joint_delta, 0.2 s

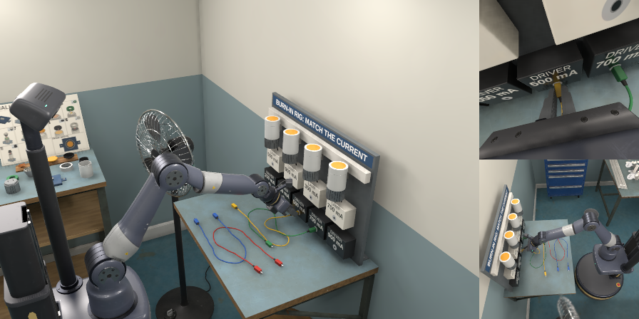R joints -1 45 64 -2 26 3, 763 5 930, 70 -1 -71, -1 -100 0, 12. Torso joints 394. Base. Camera -16 -1159 1901, 38 80 -47, 90 -43 -1

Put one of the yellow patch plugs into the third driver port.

R501494512501488499488 B500500500
